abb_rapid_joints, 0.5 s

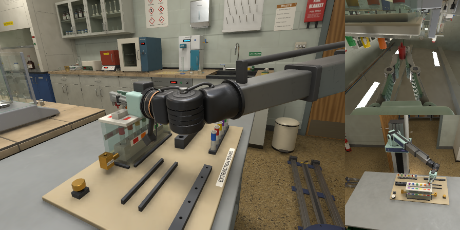R joints -47 84 167 167 -93 -61 -83, 814 518 1084, 97 -25 0, 25 97 -1, 12. Torso joints 677. Base. Camera 457 888 1193, 44 -84 -32, -89 -45 -3
MoveAbsJ [-46.6,84.0,167.4,167.4,-93.4,-61.1,-83.4], vmax, fine, tool0;
g_MoveTo 11.6;
Set_torso [676.6];
Set_base [0.0,0.0,0.0];

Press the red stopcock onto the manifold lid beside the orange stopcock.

MoveAbsJ [-46.6,82.6,168.6,168.6,-94.1,-61.2,-81.9], vmax, fine, tool0;
g_MoveTo 0.0;
Set_base [0.0,-0.2,0.0];
